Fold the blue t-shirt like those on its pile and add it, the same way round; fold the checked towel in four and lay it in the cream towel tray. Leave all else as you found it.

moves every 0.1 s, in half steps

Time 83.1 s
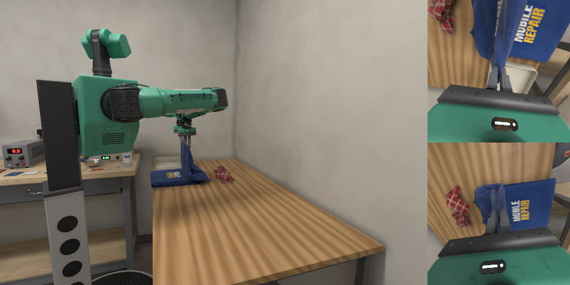C509 R457560570507600502405508470008e500485491 L439559624508600502405508470007e343491626

R459538483502500498500 L457538485502500498500
R459538483500502496500 L459536485502500496500
R459538483500502496500 L459538483
R459538485502500496500 L459540485500500496500
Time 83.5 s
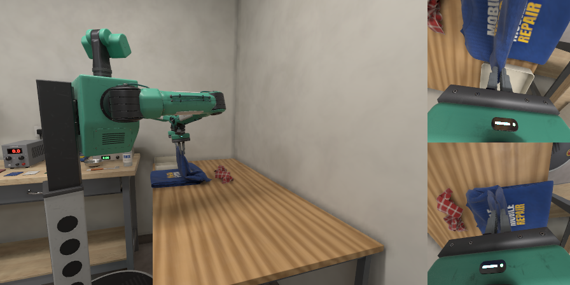C509 R448568567510599502405510471008e498489495 L430568621510599503405510470007e334495626

R459538485502500496500 L461538485
R459538485502500496500 L459538483502502496500
R461538485502500494500 L459536485502502494500
R461540483 L459538485
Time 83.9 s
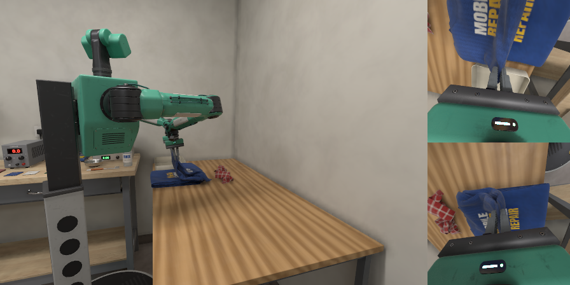C509 R439577564513599504405514471008e494493499 L422577619513599504405514471007e325498625

R457538485500500496500 L459538485502500496500e468508494
R459538485500500496500 L459538485502500496500e464504493
R459538485502500494500 L459536485500500494500
R459538483 L457538483500500496500
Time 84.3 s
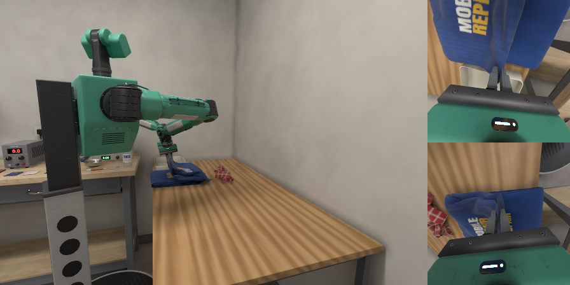C509 R430586562516599505406517471008e489498504 L413586616517599504406517471007e316500623

R457536483502500496500 L457538483502500496500
R457536483502500494500 L457536485502500496500
R457536485 L457534485502500496500
R457534485502500496500 L455534484502500494500
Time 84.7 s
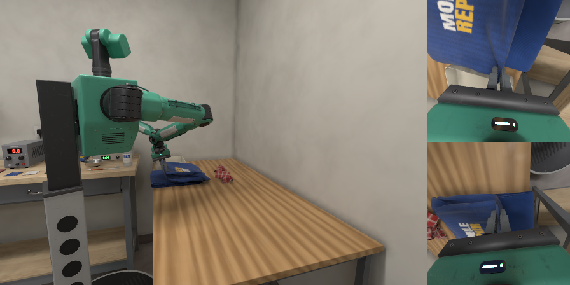C509 R421594559520598506407520471008e482504509 L404594613519598506406520471007e309502621

R455534482502500496500e464520523 L455534482
R455532482502500496500e462520523 L453532482500500496500
R459528485500500496500e469538514 L459526483500500496500
R465522485500500496500e478556502 L465522485
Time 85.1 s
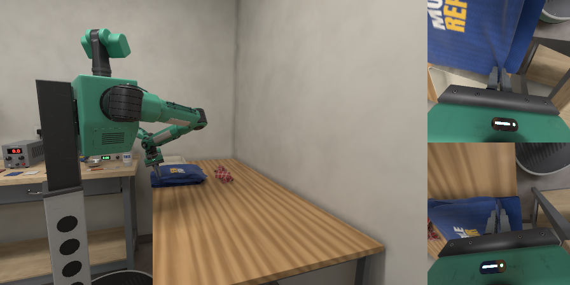C509 R411601556522597507407523471008e475510513 L394601610523597506407524471007e301503618

R473516488e482544501 L473516490502500498500
R481510490 L481510490
R490504495 L488504493
hold
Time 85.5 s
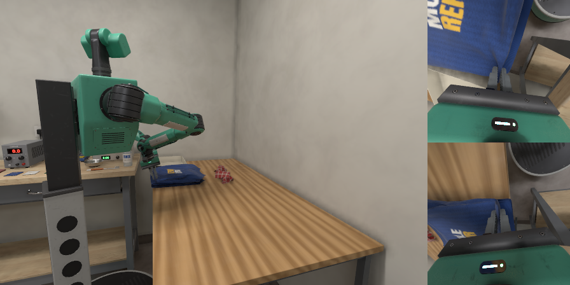C509 R407604554523597507407524471008e472516513 L390604609524597507407525471007e298503616

hold
L500498498
hold
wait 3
R498500496500500498524 L500498498500500500525
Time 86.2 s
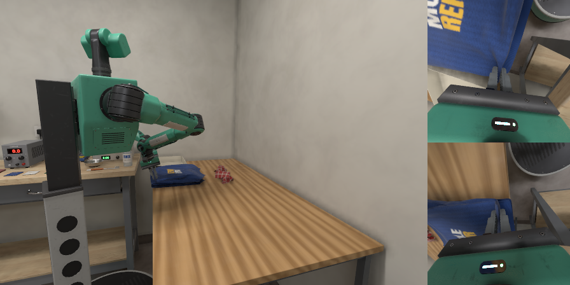C509 R407604554523597507407524471008e472516513 L390604609524597507407525471007e298503616

hold
R498498498
hold
hold
hold
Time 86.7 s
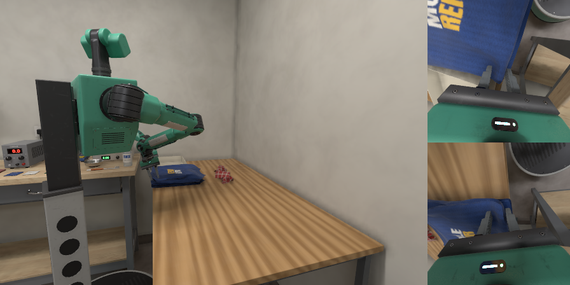C509 R407604554524597507408525471032e472516514 L390604609524597507407525471032e298503616

hold
hold
R494478496500500500528 L494478496500500500528
R490456493500502502500 L488456493
R488436493502508502500 L488436493502506502500
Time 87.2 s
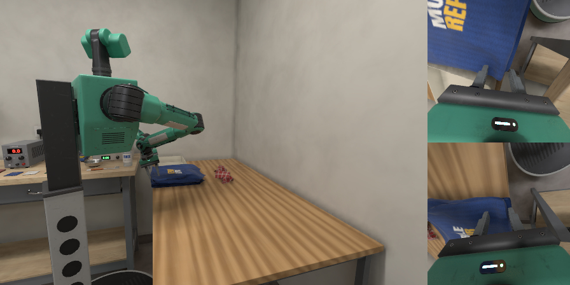C509 R406600554523597506407524471054e472513514 L389600609524597507407525471059e295501615

R494430496502514502500 L494428496502512504500
R512438499504524506500 L512432503502522506500
R532452502503532508500 L529446512501528508500
R548462506503536508500 L549456518503530508500
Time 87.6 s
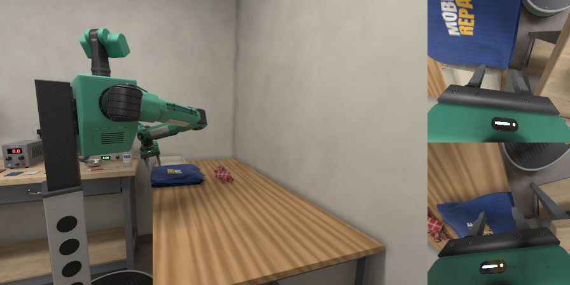C509 R408587554521598505403521488060e478508511 L391586610521598505403521486060e293498614

R558466508505536508500 L558460523503530508500
R565470509505536508500 L564464525503532508500e568492531
R571472510503536508500 L568466529503532508500
R573478512503536508500 L572470530503530508500
